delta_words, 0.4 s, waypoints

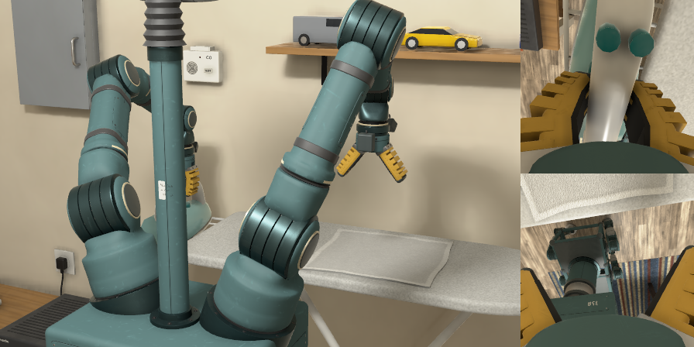R 235 408 1550, 0 100 0, 90 0 -43, 87. L -213 540 1936, 0 100 0, 90 0 -44, 25. Camera 1521, 0 25 97, 100 1 0

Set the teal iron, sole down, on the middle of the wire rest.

R right 0 close 40 L left 1 down 1 near 1 open 28
